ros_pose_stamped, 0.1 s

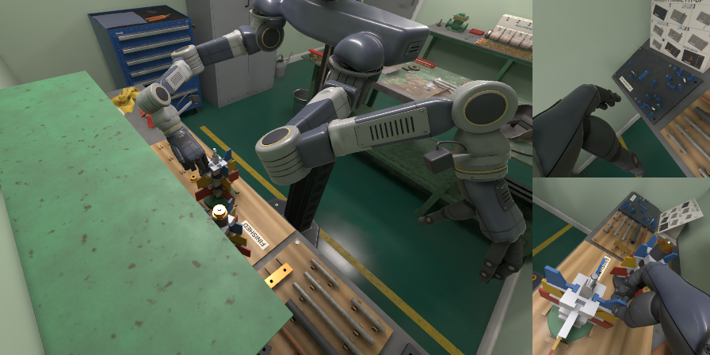R 454 53 222, -16 -3 -99, -21 98 1, 1, tips 15 39 124, 24 54 126, 6 55 125, -10 42 56, -22 42 51. L 179 620 423, 0 0 -100, 2 -100 0, 96, tips 15 12 123, 21 -106 124, 4 -106 125, -13 -107 122, -28 -104 102. Base. Camera 584 617 791, -38 -56 -74, -87 50 7
right_pose: {position: {x: 0.4536, y: 0.0527, z: 0.2222}, orientation: {x: 0.106, y: -0.991, z: 0.005, w: 0.082}}
right_gripper: {position: 0.0011}
right_thumb: {thumb_x: 0.0145, thumb_y: 0.0388, thumb_z: 0.1244}
right_index: {index_x: 0.0239, index_y: 0.0542, index_z: 0.1257}
right_middle: {middle_x: 0.0058, middle_y: 0.0554, middle_z: 0.1249}
right_ring: {ring_x: -0.0104, ring_y: 0.0422, ring_z: 0.0562}
right_little: {little_x: -0.0222, little_y: 0.0416, little_z: 0.0512}
left_pose: {position: {x: 0.1789, y: 0.6204, z: 0.4227}, orientation: {x: 1.000, y: 0.010, z: -0.002, w: 0.001}}
left_gripper: {position: 0.0960}
left_thumb: {thumb_x: 0.0151, thumb_y: 0.0120, thumb_z: 0.1231}
left_index: {index_x: 0.0211, index_y: -0.1057, index_z: 0.1242}
left_middle: {middle_x: 0.0040, middle_y: -0.1062, middle_z: 0.1253}
left_ring: {ring_x: -0.0125, ring_y: -0.1069, ring_z: 0.1215}
left_little: {little_x: -0.0281, little_y: -0.1044, little_z: 0.1022}
base: {forward: 0.0000, left: 0.0000, turn_left: 0.000}

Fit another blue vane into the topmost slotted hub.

right_pose: {position: {x: 0.4549, y: 0.0519, z: 0.2305}, orientation: {x: 0.107, y: -0.991, z: 0.005, w: 0.081}}
right_gripper: {position: 0.0039}
right_thumb: {thumb_x: 0.0145, thumb_y: 0.0367, thumb_z: 0.1244}
right_index: {index_x: 0.0239, index_y: 0.0562, index_z: 0.1257}
right_middle: {middle_x: 0.0058, middle_y: 0.0574, middle_z: 0.1249}
right_ring: {ring_x: -0.0106, ring_y: 0.0424, ring_z: 0.0561}
right_little: {little_x: -0.0220, little_y: 0.0401, little_z: 0.0512}
left_pose: {position: {x: 0.1790, y: 0.6204, z: 0.4228}, orientation: {x: 1.000, y: 0.010, z: -0.002, w: 0.001}}
base: {forward: 0.0001, left: 0.0000, turn_left: 0.000}
